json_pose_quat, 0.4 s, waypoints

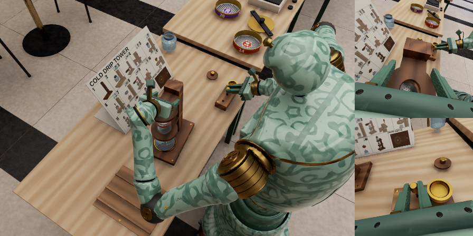R 393 -247 85, 83 23 -51, 26 -97 0, 17. L 465 112 305, 24 -79 -57, -96 -29 0, 77. Base. Camera 16 566 1144, 36 -41 -84, -75 -66 0
{"right": {"position": [0.393, -0.247, 0.085], "rotation": [0.066, -0.860, -0.113, -0.493], "gripper": 0.017}, "left": {"position": [0.465, 0.112, 0.305], "rotation": [0.278, 0.710, -0.528, 0.374], "gripper": 0.077}, "base": [0.000, 0.000, 0.000]}

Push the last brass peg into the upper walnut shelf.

{"right": {"position": [0.414, -0.223, 0.128], "rotation": [0.130, -0.837, -0.224, -0.481], "gripper": 0.007}, "left": {"position": [0.461, 0.200, 0.319], "rotation": [0.282, 0.709, -0.528, 0.373], "gripper": 0.080}}
